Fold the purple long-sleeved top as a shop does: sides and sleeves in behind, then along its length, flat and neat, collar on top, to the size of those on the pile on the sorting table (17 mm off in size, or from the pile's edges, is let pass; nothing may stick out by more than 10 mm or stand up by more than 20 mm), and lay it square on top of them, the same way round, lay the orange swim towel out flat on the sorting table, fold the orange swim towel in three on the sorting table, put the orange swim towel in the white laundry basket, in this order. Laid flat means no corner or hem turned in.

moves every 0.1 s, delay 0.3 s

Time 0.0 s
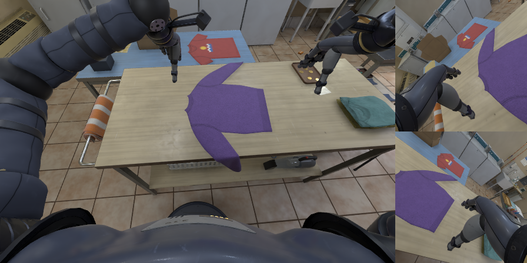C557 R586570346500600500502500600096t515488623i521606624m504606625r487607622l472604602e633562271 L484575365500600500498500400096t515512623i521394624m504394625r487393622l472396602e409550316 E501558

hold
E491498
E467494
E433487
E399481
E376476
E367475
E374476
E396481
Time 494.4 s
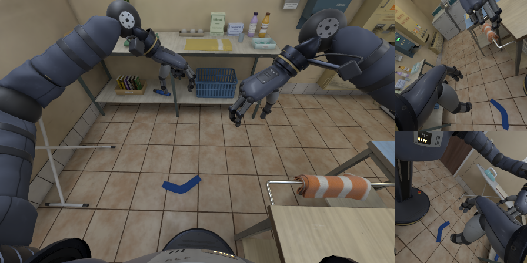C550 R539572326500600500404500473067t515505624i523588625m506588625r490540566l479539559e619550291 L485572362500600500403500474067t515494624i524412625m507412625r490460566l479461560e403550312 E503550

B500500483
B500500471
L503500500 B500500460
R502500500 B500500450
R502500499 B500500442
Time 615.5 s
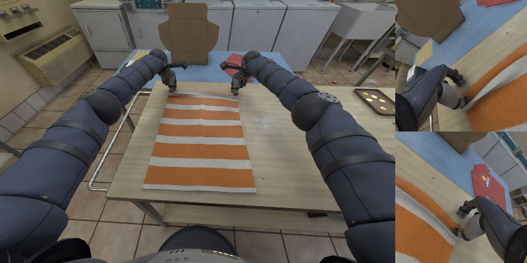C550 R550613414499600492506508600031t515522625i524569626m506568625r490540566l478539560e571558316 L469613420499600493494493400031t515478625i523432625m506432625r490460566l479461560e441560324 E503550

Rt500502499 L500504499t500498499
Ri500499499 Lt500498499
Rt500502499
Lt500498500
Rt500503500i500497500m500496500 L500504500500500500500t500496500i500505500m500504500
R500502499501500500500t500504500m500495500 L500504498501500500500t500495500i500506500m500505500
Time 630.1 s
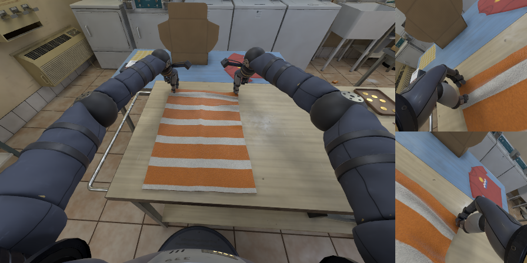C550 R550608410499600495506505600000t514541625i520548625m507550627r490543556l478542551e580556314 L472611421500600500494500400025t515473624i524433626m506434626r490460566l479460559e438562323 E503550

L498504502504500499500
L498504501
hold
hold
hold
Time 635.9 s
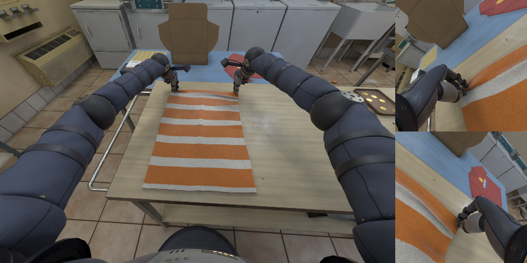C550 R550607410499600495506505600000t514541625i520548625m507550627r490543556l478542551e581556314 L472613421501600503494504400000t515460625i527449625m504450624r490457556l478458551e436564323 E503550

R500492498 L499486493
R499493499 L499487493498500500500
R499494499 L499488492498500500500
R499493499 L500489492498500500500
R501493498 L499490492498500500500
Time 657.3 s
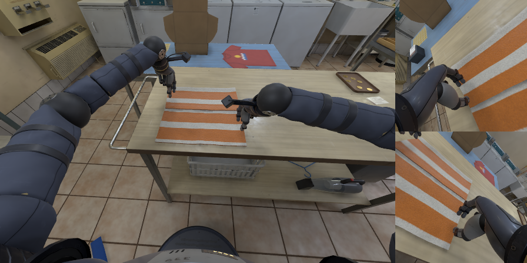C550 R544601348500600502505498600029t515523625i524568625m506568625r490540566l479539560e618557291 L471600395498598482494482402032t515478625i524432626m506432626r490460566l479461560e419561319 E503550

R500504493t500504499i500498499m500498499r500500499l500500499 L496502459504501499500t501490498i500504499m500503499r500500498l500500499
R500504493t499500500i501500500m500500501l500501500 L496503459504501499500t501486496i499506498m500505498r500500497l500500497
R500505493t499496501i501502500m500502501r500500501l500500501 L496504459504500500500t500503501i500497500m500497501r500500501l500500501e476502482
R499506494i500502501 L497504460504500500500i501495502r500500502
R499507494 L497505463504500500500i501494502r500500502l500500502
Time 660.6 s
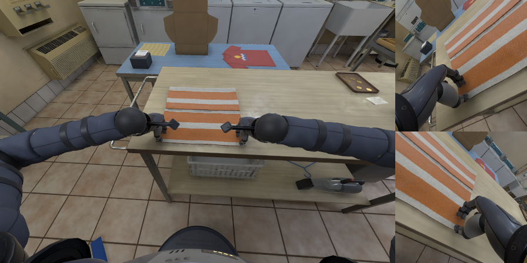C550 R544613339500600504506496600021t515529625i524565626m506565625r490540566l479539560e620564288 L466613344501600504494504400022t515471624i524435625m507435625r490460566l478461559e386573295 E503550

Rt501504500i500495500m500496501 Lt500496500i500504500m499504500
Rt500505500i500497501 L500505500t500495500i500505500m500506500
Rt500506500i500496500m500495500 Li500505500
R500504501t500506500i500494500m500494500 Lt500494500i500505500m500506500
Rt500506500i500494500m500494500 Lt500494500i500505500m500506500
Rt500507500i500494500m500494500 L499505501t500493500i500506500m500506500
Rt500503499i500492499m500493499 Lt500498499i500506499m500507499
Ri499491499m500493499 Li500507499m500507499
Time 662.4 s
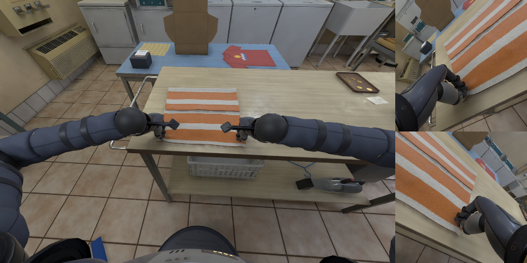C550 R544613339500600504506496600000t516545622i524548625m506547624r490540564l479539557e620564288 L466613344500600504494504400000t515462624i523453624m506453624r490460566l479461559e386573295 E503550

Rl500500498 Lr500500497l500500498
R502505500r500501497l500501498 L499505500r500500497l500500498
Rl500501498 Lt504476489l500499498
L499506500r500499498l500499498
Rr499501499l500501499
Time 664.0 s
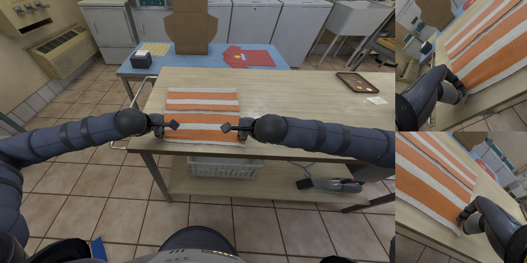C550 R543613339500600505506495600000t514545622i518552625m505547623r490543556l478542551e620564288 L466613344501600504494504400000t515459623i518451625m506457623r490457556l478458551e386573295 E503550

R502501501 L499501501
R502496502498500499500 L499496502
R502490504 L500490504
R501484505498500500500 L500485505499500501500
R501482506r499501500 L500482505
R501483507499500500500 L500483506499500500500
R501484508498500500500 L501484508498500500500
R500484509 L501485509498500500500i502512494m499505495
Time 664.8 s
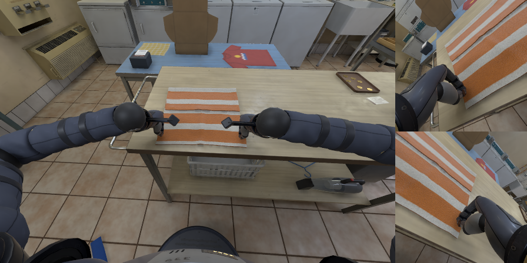C550 R544611340501600503506497600000t514545622i518552626m505547623r490543556l478542551e620562288 L466610345500600503494503400000t515459623i518451625m506457622r490457556l478458551e387572295 E503550

R500488508499500500500 L501487508
R500492506499500500500t504517492i503486495m499493496r500500499l500501499 L500492506499500500500t502481491i501511495m499503497r500500499
R500496503t502508496i504491497m499497499r500501498l500501498 L500496503t501491496i499506498m499500500r500499498l500499498
Rt501499500i503496499m501501501r500501498 Lt499501500i499501500m500496502
Rt500494501i501500500m502504502r500500499l500499500 Lt499505501i500501500m501495503r499500500l500499500
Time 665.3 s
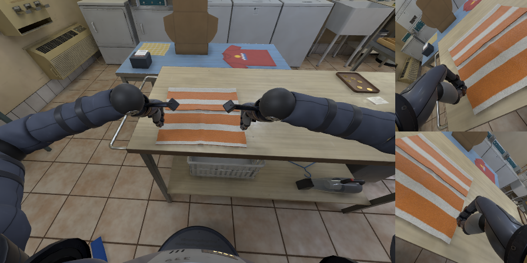C550 R544601344500600500506500600000t514545622i518552626m505547623r490543556l478542551e619558290 L466601349500600500494500400000t516457622i523451625m506456622r490457556l478458551e389568299 E503550

Rr500499502l501499503 L500500500i500501500r500501503l501501503
R500500499t499496500r500499502l500499501 Li500501500m500497502r500501502l501501502
R500502497t499491501i501506501m500508502l501499501 L500502497t499507501i501493501m500492502r500501502l501503503
R500504494501500500500t499482502i502518503m500515502r500498505l501498505 L500504493501500500500t499515501i501483501m500485501r500502506l501503504
R499507492502500500500t499478502i501523501m501524501r500498508l501497506 L500506489502500500500t499520501i502478501m501476500r500504506l501502507
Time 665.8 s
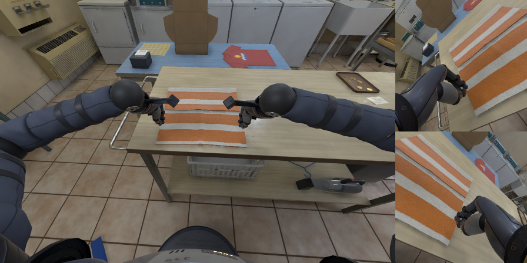C550 R544600345500600499506501600000t516543622i525551626m505548624r490543555l478542550e618558291 L466600350500600500494500400000t516460622i524450626m505452624r490457555l478457550e389568299 E503550

R499509491503500500500t500483501i499514499l501499507 L500507488502500500500t500516501i500480500r500502507
R499510491503500500500i498511498m501513499r500499504 L501509489502500500500i499488499m500488500l500500504
R499510492502500500500i498505499r500500502l500500502 L501510491m500495500r500499503
R499511495501500500500m500502500r500500502l500500501e502502498 L501511494501500500500t501501500i499499498m500499500l500500501
R499511497501500500500 L500512497501500500500
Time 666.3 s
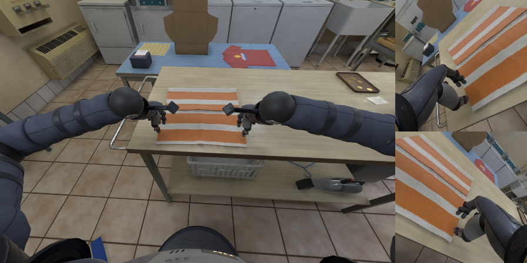C550 R544603342500600502506498600035t514521624i526571627m505571626r490541563l479539557e619560289 L466602346500600502494502400035t514479624i525429627m506429625r490461563l479461558e388569298 E503550

R500511499t501501500i500500499m500499500 L499512498
R500512499 L499513499
R500510500 L500511499
R500507500 L500507500
R500503500 L500503500
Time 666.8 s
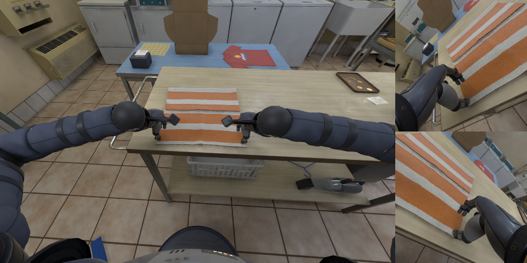C550 R544608340500600504506496600044t514517624i524576626m506576626r490541566l479539559e620562288 L466608343500600504494504400042t515482624i524425625m506425626r490460566l479461559e387572295 E503550

R500501500
hold
hold
hold
R500501500 L500501500
R500503500 L500503500
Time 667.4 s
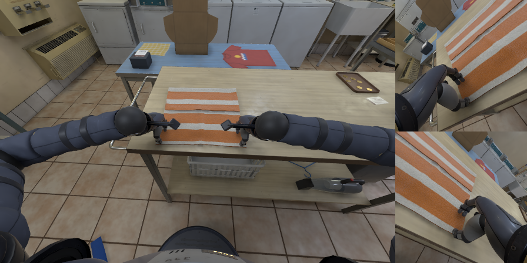C550 R544612340500600504506496600042t515518624i524576625m506575625r490541566l479539559e620564288 L466612343500600504494504400042t515482624i524425625m506425626r490460566l479461559e387574295 E503550

R500505500 L500505500
R500505500 L500505500
R500505500 L500505500
R500507500t500500501 L500506500
Rm501500500 L500506501500500500500
L500505501t500500501m501500500
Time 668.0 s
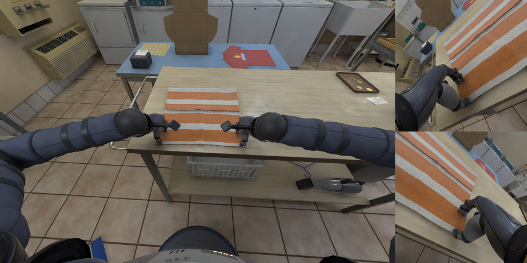C550 R544613340500600505506495600042t515518624i524576625m506575625r490541566l479539559e620564288 L466613343500600504494504400042t515482624i524425625m506425625r490460566l479461559e387574295 E503550

hold
Rt501498501
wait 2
R500506501t501505500i500492500m500492500 Lt501495500i500507501m500505500
R501505502i500489500m500490500 L500505503i500510501
R501505503i500493500m500495500 L500504504t501494500i500505500m499505500
R501504505t501506500i500495500m500495500 L500504505t501494500i500505500m499505500
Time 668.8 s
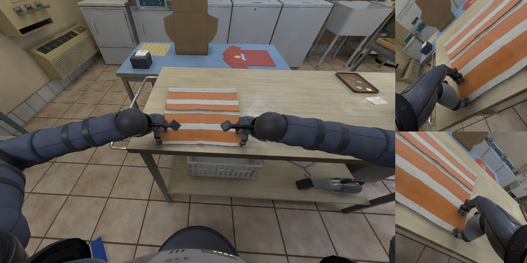C550 R544613340500600504506496600041t514519625i524575625m507575625r490541566l479539559e620565289 L466613344500600504494504400041t514481625i524425625m507425625r490460566l479461559e387575295 E503550

R501504505 L500504505t501494500m500505500
R501504505t500506500 L499505505t501494500i500503500m500504500
R500504504t501507499i500498500m499497499 L499504504t501494499i500504499m500502499
R500504505t501517495i499493498m499493497r500500498l500500498 L500504504t502483496i499509498m500507498r500500498l500500498
Rt502524493i498489497m499489496r500500497l501500497 L500504504t502475492i498513496m499511496r500500497l501500497
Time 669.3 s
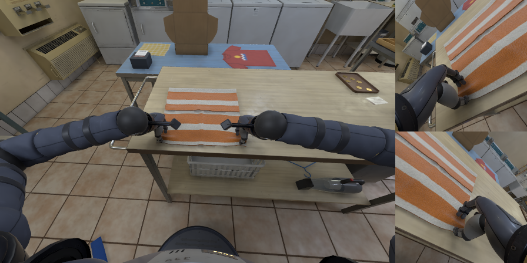C550 R544613341500600504506496600028t515522625i524565625m507565625r490541566l479539559e620564289 L467613345500600504494504400029t515477625i524434626m506433625r490460566l479461559e387575295 E503550

R501504502t502515496i499493498m500493498 L500504503t502482494i499509497m500508497
Rt501504500i500497500m500498500r500500497l501501497 Lt500494498i500504499m500504499r500500497l501499497
Rt500500501i500499500r500500497 Lt499500501i500502500m500499501r500500497
Rt500498501i500500501m500499500l500500498 Lt499503502i500501501m500498502l500500498
Rt500498501r500500497l500500498 Lr500500497l500500498
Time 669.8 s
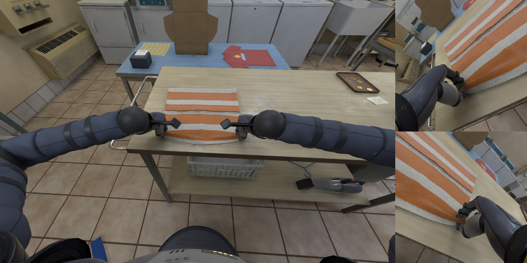C550 R544613342500600505506495600004t516538621i523558624m506558623r490540563l479539557e619565288 L467614346500600504494504400003t516461621i523443624m506443622r490460563l479461557e388575295 E503550

Rt500497501m500499501r500501498l500501498 Lt499503501r500499498
Rt500497501r500501499l500501500 Ll500499499
Rr500501501l500500502 Lt500503501m500499501r500499501l500500501
Rr500500503 Lr500500502l500500502
Rt500502500i500498500m500498500l500499503 Lt500499500i500502500m500501501r500500503l500501503
R500503501t501511496i500494498m500494497r500500501l501500501 L500503501t501489497i499506498m500505499r500500501l500500501
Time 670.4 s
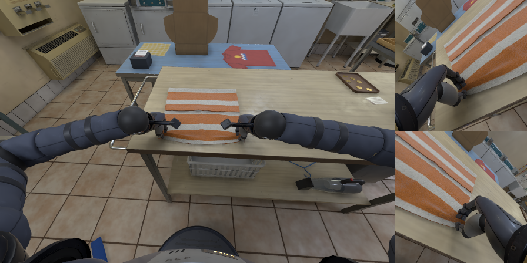C550 R544613343500600505506495600007t516535623i523558625m506558625r490541559l479541553e619565289 L467613346500600505494505400006t516463623i523443625m506442624r490459559l479460553e388575295 E503550

R501503502t502521492i499489496m499489495r500500498l501500499 Lt502480492i498511496m500509496r500499499l500499499
R501503502t502523490i498488495m499488494l501501498 L500504502t502477490i498513495m499511495r500500497l501499498
Rr500500497l500500498 Lr500500497l501499498
Rt503522491m500488495r500501497l500500498 L500503501r499499497l500499498
R501503502l500500498 L500503501t502478490i497513495m500509496l500500498
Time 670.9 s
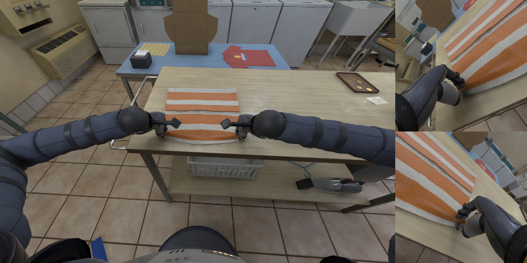C550 R544613343500600505506495600003t516537622i523555624m506556624r490541561l479540556e619565289 L467613346500600505494505400002t516461623i523445625m506444624r490459561l478460555e388575295 E503550

Rt503522491i498489496r499501498l500501498 Lt502477490r500499498l500500498
R500503501t502523490m499488494r499501498 Lr500499498
Ri498488495l500501499 Li497514495m499510496l500499499
Rt502524490m498487494r500501499l500501499 Lm499510495
Lt502476489
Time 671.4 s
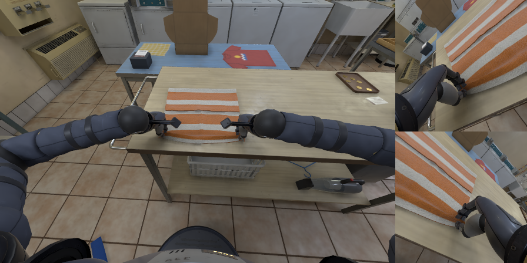C550 R544613343500600505506495600002t516538623i523555624m507555624r490542557l478541552e619565289 L467613347500600505494505400000t516461623i524446625m506446623r490458557l478459552e388575296 E503550

Ri497488495 Lt502475489i496514494m500510495
hold
hold
R501499502499500500500 L500499503499500500500t502474489
R501494505498500500500i498487495 L500494505498500500500
R501488508497500500500 L500488509497500500500
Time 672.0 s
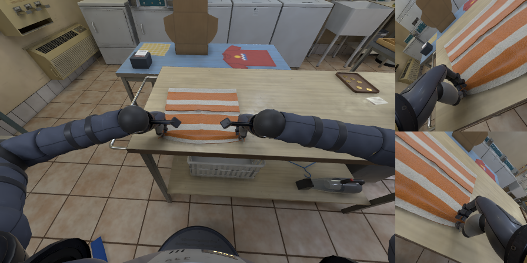C550 R544613343500600505506495600002t515538623i523555625m505555625r490543556l478542551e619565289 L467613347500600505494505400000t516462623i524447625m506447624r490457556l478458551e388575296 E503550

R501482510496500500500t503525489 L500483510496500500500i496515493m500511494
R501480512496500500500m500487493 L500481512496500500500
R501481513496500500500 L501481514496500500500t502474488
R500483515495500500500 L501483515495500501500i498516493
R501484516495500501500 L501484516495500501500
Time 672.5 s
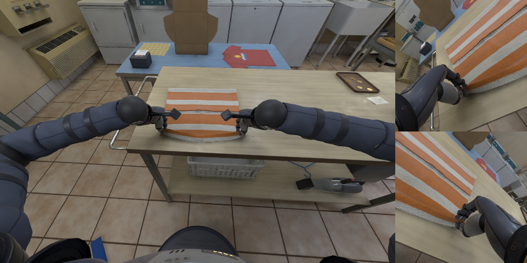C550 R544609346500600501506499600002t515537623i524554625m505555625r490543556l478542551e618562290 L467609349500600500494500400000t516461624i523446626m506447624r490457556l478458551e389573297 E503550

R501485516495500501500 L501485516495500500500
R501485516495500500500 L501485516495500500500
R501486517495500500500 L501486517495500500500
R501487518495500500500 L501486519495500500500
R501487519495500500500e489490510 L501488519494500501500
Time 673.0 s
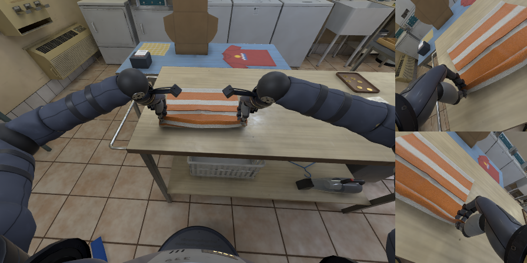C550 R544600353499600492506508599002t515537623i524554625m503554625r490543556l478542551e615557294 L467600357500600492494492401000t517461624i522446626m509448624r490457556l478458551e394568303 E503550

R501488519495500500500e487489511 L500489518495500501500
R501491515496500500500 L500491515496500500500m497510495
R501495510497500500500 L500494510497500500500
R500497505 L500497505
hold
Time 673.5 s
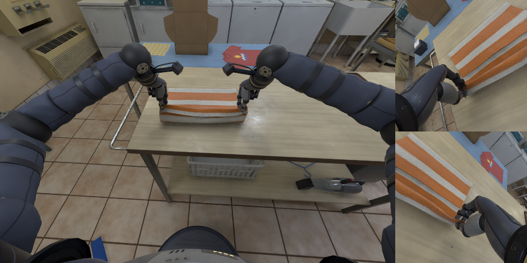C550 R545593363499598482506518598001t515537623i524554625m503554625r490543556l478542551e609553300 L467593366499598482494482402000t517461624i522446626m509448624r490457556l478458551e401564309 E503550

hold
hold
L500500500
hold
hold
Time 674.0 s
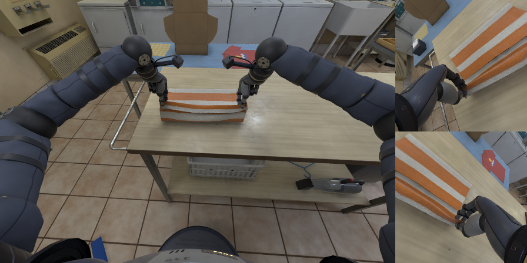C550 R545592365499598479505521598001t515537623i524554625m503554625r490543556l478542551e607552301 L468592369499598479494479402000t516461624i522446626m507448624r490457556l478458551e403563311 E503550

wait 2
B501500500
B509500500
B524500500
B539500500
B548500500
B549500500
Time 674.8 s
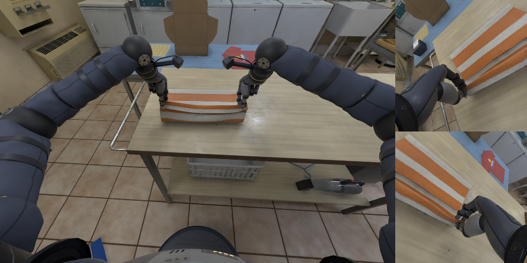C550 R545591366499598480505520598001t515537623i524554625m503554625r490543556l478542551e607553302 L468592369499598479494479402000t516461624i522446626m507448624r490457556l478458551e403563312 E503550

B542500500
B528500500
B512500500
hold
hold
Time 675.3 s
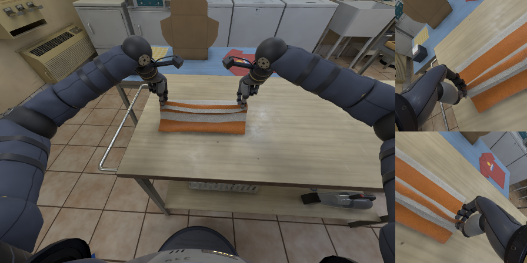C550 R545592365499598479506521598001t515537623i524554625m503554624r490543556l478542551e607552300 L468593369499598478494478403000t516461624i522446626m507448624r490457556l478458551e403563310 E503550

hold
hold
hold
hold
hold
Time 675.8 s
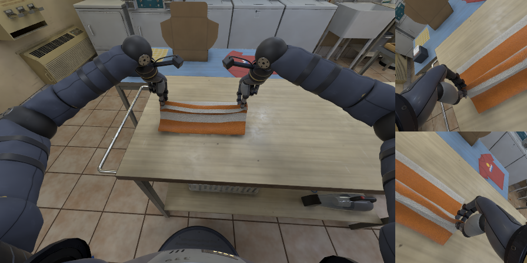C550 R545592365499598479505521598001t515537623i524554625m503554624r490543556l478542551e607552301 L468592369499598479494479402000t516461624i522446626m507448624r490457556l478458551e403563311 E503550

hold
hold
hold
R500500500 L500500500
R500503504498500500500 L500503503498500500500
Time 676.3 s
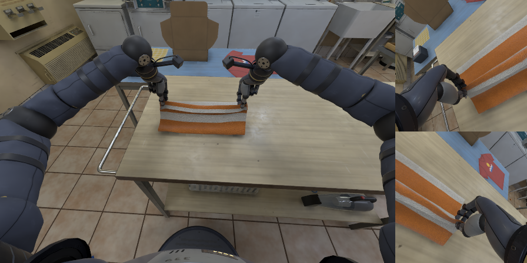C550 R545592365499598479506521598001t515537623i524554625m503554624r490543556l478542551e607552301 L468592369499598479494479402000t516461624i522446626m507448624r490457556l478458551e403563311 E503550

R500507508495500500500 L500506508495500500500
R500512513492500501500 L500512513492500500500
R501515517491500501500 L501515516491500501500
R501518518491500501500 L501518516491500501500
R501519516491501501500 L501518516491500501500
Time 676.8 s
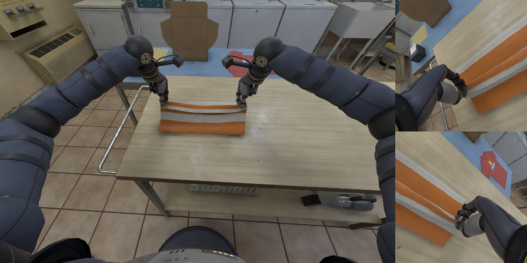C550 R545594368499597475505525597001t515537623i524554625m503554624r490543556l478542551e605553303 L468594371499597474494474404000t516461624i522446625m507448624r490457556l478458551e404563312 E503550

R500520515491501500500 L500520515491500500500
R500521515492500500500 L500521514492500500500
R500518512494500500500i497488495 L499518511494500501500
R500513508496500500500 L500513507496500501500
R501506503498500500500 L500506503
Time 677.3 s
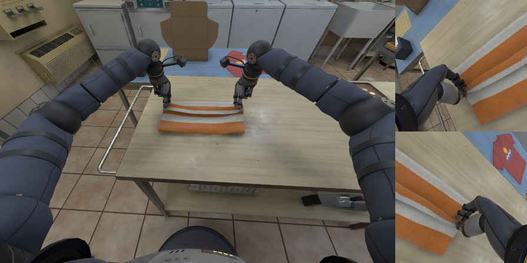C550 R545603376497591458506542591001t515537623i524553625m504553624r490543556l478542551e595556308 L468603379498591458494458410000t516462624i522446625m507448624r490457556l478458551e415564317 E503550

hold
hold
hold
hold
hold
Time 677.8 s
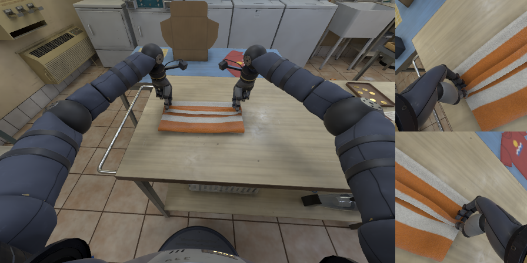C550 R546608378497588453505547588001t515537624i523553625m504553624r490543556l478542551e589558311 L468608382497588453495453412000t516462624i522447625m507448624r490457556l478458551e420565319 E503550

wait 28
R500500501 L500500501
R500499503 L500499503
R501499506 L500499506
R501499509 L500499509
R502499510 L499499510
R502498509 L499499508
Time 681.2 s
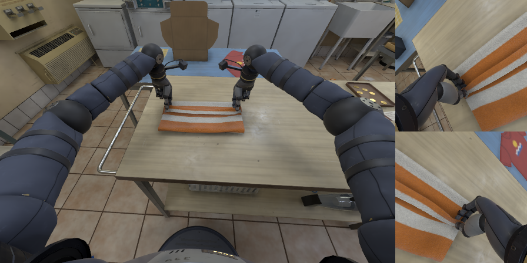C550 R546608379497588453505547588001t515537624i523553625m504553624r490543556l478542551e588558311 L468608382497588453495453412000t516462624i522447625m507448624r490457556l478458551e421565319 E503550

R501499506 L499499506
R501499503 L500499503500500500500
L500499501
hold
hold
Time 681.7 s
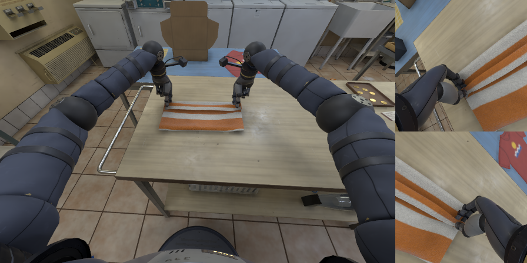C550 R546607383497588453505547588001t515537624i523553625m504553624r490543556l478542551e584557313 L467608386497588453495453412000t516462624i522446625m507448624r490457556l478458551e424564320 E503550

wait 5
R500500500
R500499499t503522491i498491496m502491496r500500501 Lt502478490i499512495m498507496r500500501
R500498497501500500500t501504498i500506500m502506500r500498503l501498503 L499498498501500500500t500497498i501496500m499492501r500502503l500500502
R501497495503500500500t500483501i501521501m502523501r500497506l501498506 L499497496502500499500t499519501i501481501m499481502r500501505l501503505
R501497494504500500500t500475501i501525501m501528501r500498508l501498507 L500497495503500499500t498527501i500477501m500476502r500501505l501503507
R500497495504499500500t499474501i500523500m500523501 L500497495504500500500t499527501i499480500m500478501r500501504
